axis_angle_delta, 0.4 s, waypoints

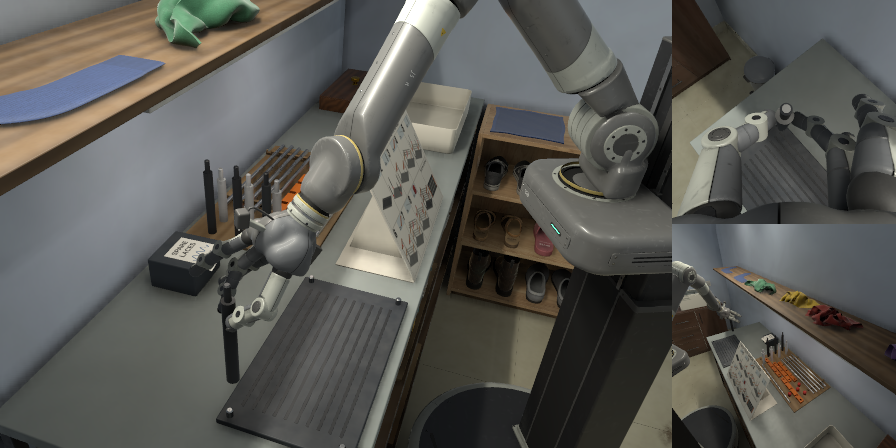R 721 193 231, 61 21 -76, 34 -94 1, 17, tips 0 -21 176, 30 97 176, 0 19 177, -30 97 176. Base. Camera 676 863 820, -13 -83 -54, -99 12 5

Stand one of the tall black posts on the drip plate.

position: 0.7 1.8 -3.7; rotation: 0.13 -0.84 0.53 0.6; gripper: 0.2; thumb: 0.0 0.7 -0.2; index: 0.0 0.0 0.0; middle: 0.0 -1.0 -0.4; ring: 0.0 0.0 0.0
base: 0.0 0.0 0.0
